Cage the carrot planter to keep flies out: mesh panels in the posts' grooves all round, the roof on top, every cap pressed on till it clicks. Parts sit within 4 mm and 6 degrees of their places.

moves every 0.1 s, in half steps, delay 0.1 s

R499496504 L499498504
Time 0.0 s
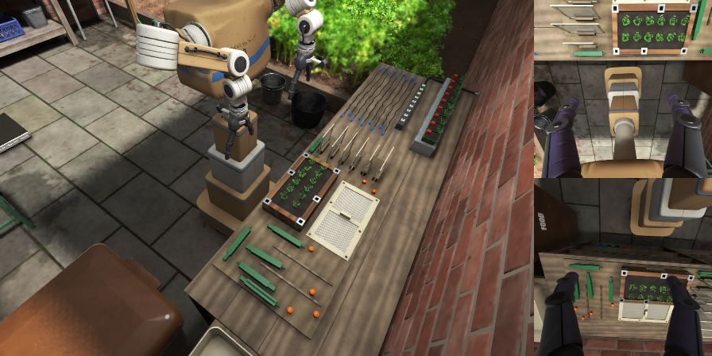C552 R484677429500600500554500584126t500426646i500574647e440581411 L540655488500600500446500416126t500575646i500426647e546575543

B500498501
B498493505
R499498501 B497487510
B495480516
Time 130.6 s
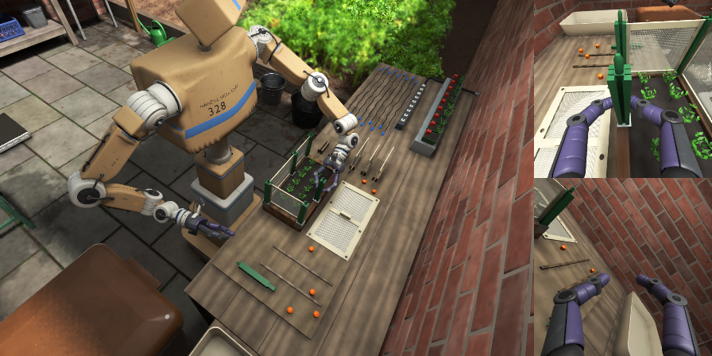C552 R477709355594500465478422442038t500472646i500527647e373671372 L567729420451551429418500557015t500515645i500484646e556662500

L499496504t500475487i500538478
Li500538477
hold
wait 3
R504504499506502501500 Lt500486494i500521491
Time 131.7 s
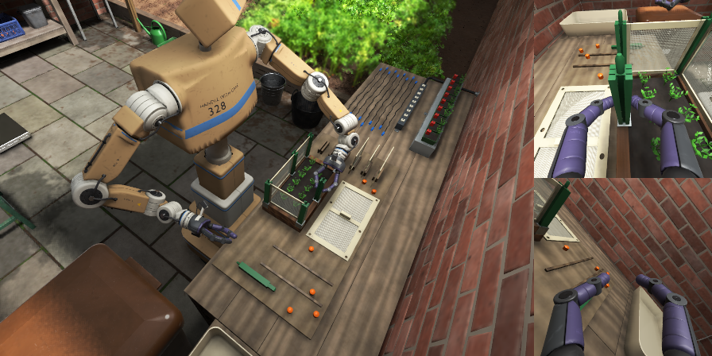C552 R480715352591508461476433429038t500472646i500527647e375674373 L567729420451551429418500557021t500519645i500481646e556661500

R537558479555522505500 Lt500510500i500490500
R539562478557524504500 Lt500507501i500493501
R539564478557528504500 Li500497500
R537564479555528503500
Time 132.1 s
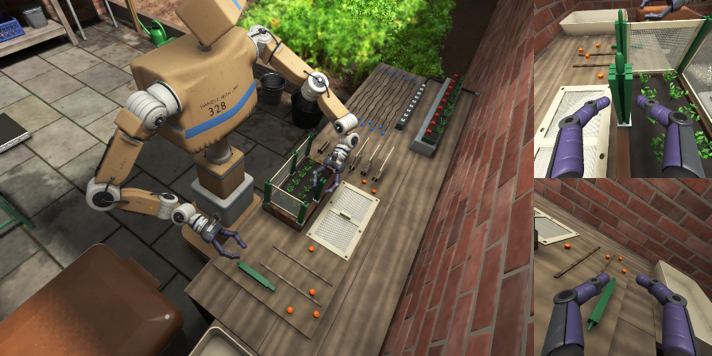C552 R488728348585525453465461415038t500472646i500527647e380681375 L567729420451551429418500557038t500527646i500473646e556661500

R535566479553530503500
R533564479549528503500
R528560484541524504500 L499496506
R517546490527516502500e538518501 L504488514
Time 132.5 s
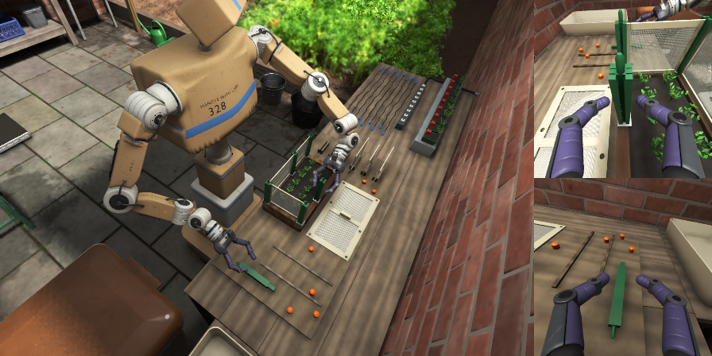C552 R496744342573547450446495416038t500472646i500527647e392690379 L568729420451551429418500557038t500528646i500473646e557661500

R508532497514508502500e526510500 L509480525
R502514502506504501500e514506500 L517470538
R500502502 L523464553
L522460574
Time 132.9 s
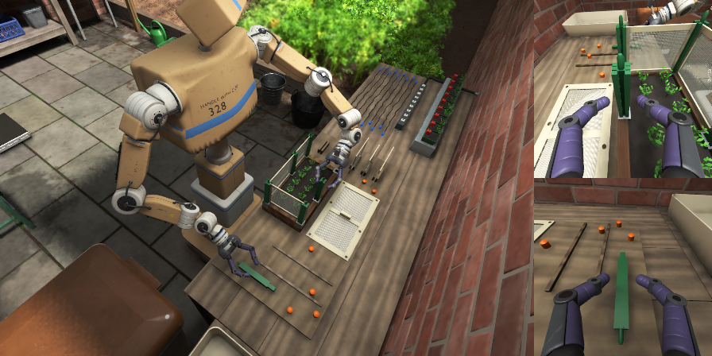C552 R497749341570550450442500418038t500472646i500527647e395692379 L572724427452552429417500556038t500528646i500473646e562658508

L517458595
L514460615
L509462626
L505468628
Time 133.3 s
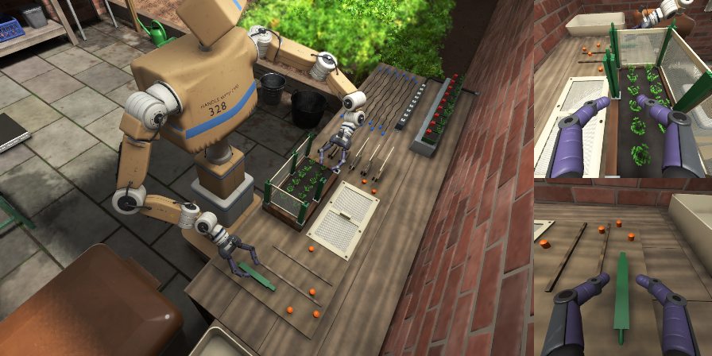C552 R497749341570550450442500418038t500472646i500527647e395691379 L576716449452552429417501556038t500528646i500473646e567653533

L504472631
L501474629
L500474629
L498478617e487464564
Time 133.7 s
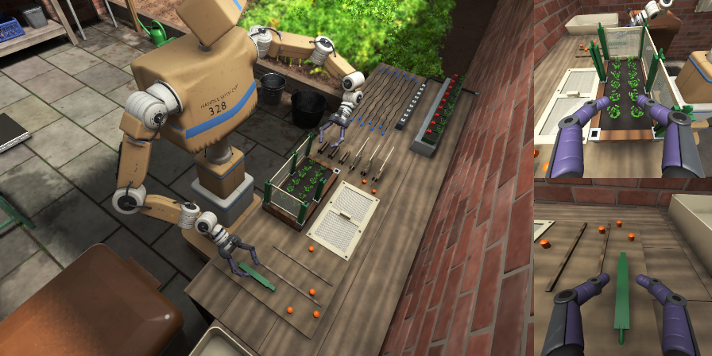C552 R497749341570551450442500418038t500472646i500527647e395691379 L577711476452552429417501556038t500528646i500473646e565647554

L499480607
L498486575
L498492545
L497496521
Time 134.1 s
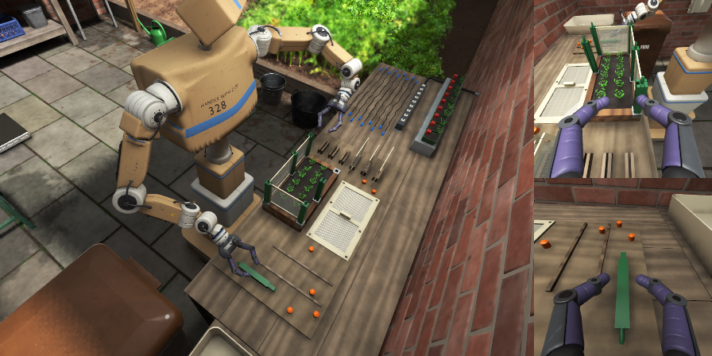C552 R497749342570551450442500418038t500472646i500527647e395691379 L577708493452551429417500556038t500528646i500473646e563642563

hold
hold
hold
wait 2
L495496497
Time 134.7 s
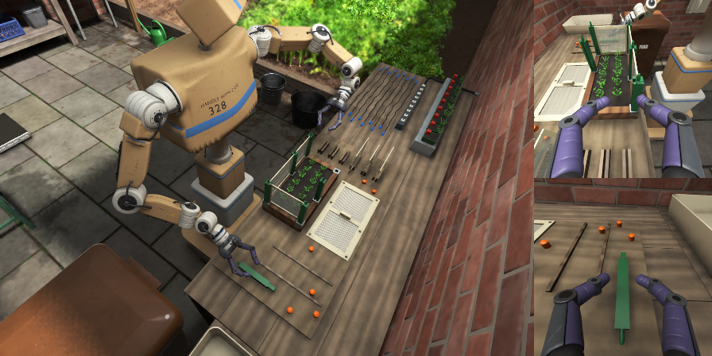C552 R497749342570551450442500418038t500472646i500527647e395691379 L577708494451551429418500557038t500528646i500473646e563642563

hold
hold
hold
R498506500
R498518500
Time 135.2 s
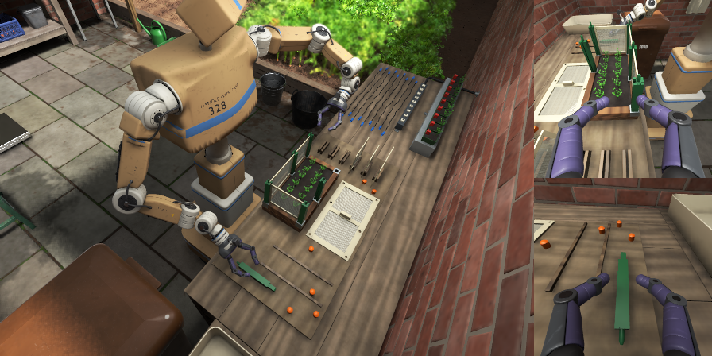C552 R497749341570551450442500418038t500472646i500527647e395691379 L577708494451551429418500557038t500528646i500473646e563642563

R498532500
R498540500500498498500
R498536500
R496528501t500505500i500494500
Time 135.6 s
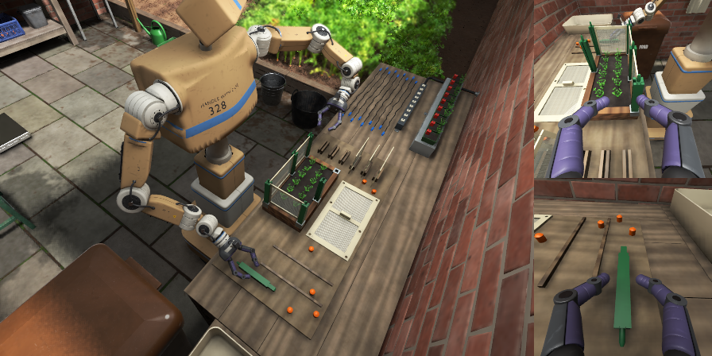C552 R497757342571550451443500418038t500472646i500527647e398694382 L577708494451551429418500557038t500528646i500473646e563642563

R496522501t500511500i500488500
R498518500t500511500i500488500
Rt500503500i500498500
R498502500t500510496i500484494
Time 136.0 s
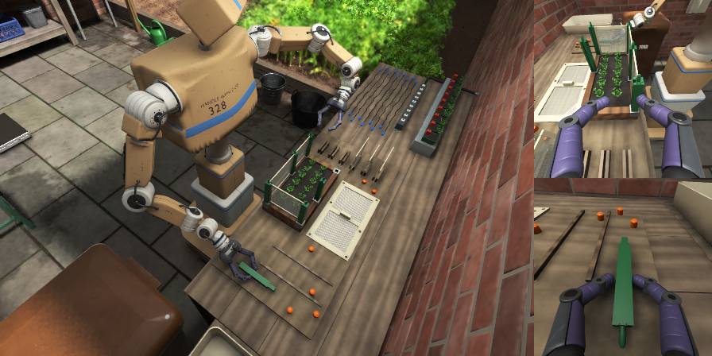C552 R497761341571550451443500418019t500482646i500518647e400696383 L577708494451551429418500557038t500528646i500473646e563642563

Rt500524488i500465480
Rt500535479i500452465
Rt500536477i500451461
Rt500536476i500451461
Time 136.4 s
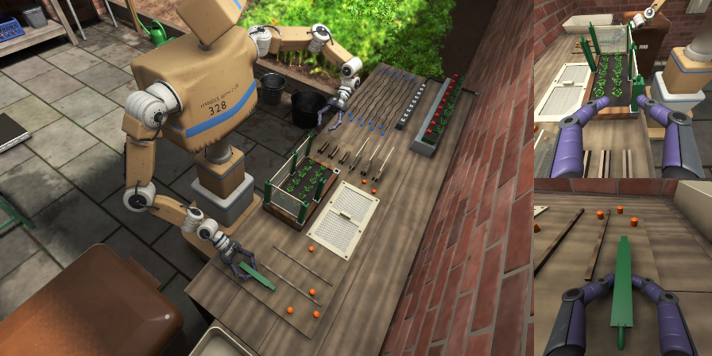C552 R497762342571550451443500418014t500484645i500515645e401696383 L577708494451551429418500557038t500528646i500473646e563642563

Rt500535477
hold
R498496500t500535478
R498486500
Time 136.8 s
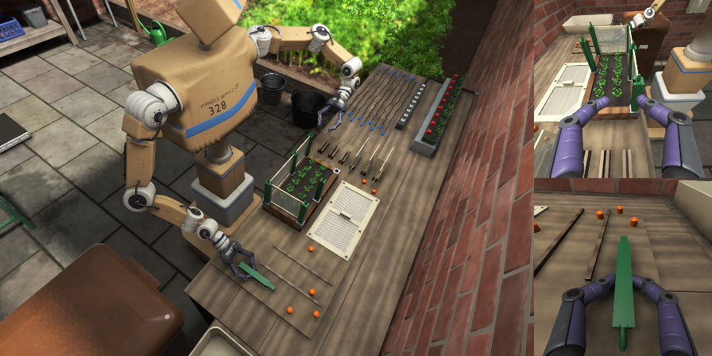C552 R497762342571550451443500418014t500485644i500515645e400696384 L577708494451551429418500557038t500528646i500473646e563642563

R498470498
R495450497498500500500
R491432493494498503500e471472466
R480414485489492508500e461454451
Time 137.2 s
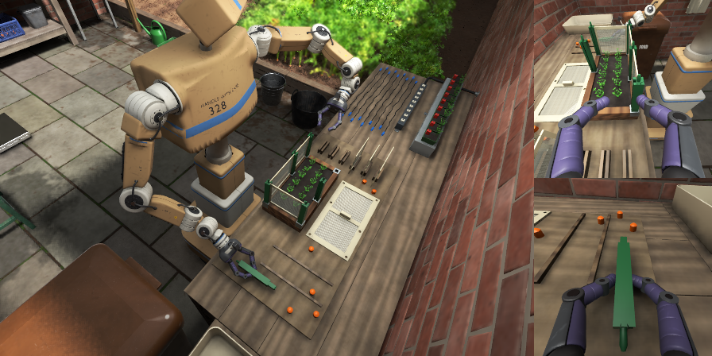C552 R497756341571550450443500418014t500485644i500515645e398694382 L577708494451551429418500557038t500528646i500473646e563642563

R470400474482486513500
R463390465474482518500
R461390463472480518500 L496498501
R460388461470478518500
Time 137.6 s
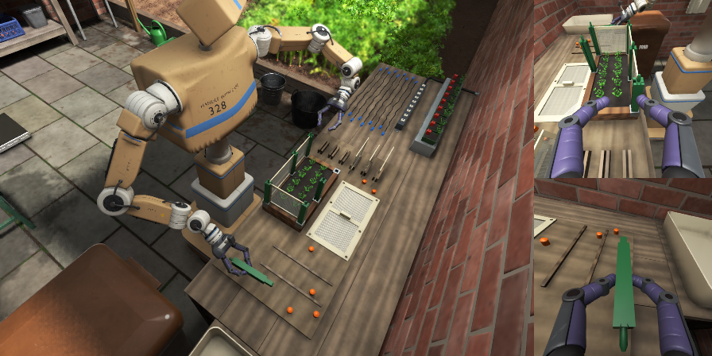C552 R492737337571550450451484414014t500485644i500515645e388682371 L577708494451551429418500557038t500528646i500473646e563642563

R460390461470478520500
R458390461470480520500
R456390460470480520500
R456390460470478520500
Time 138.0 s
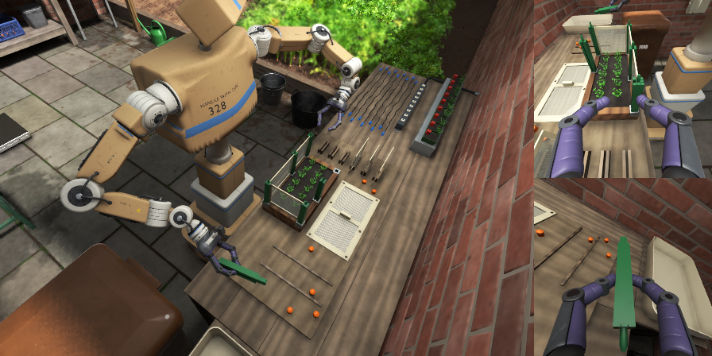C552 R482711327571550450471457415014t500485644i500515645e379648356 L577708493451551429418500557038t500528646i500473646e563642563

R458394461470480520500e508324483
R463400465472482518500
R466416470478484515500
R475438477483488510500
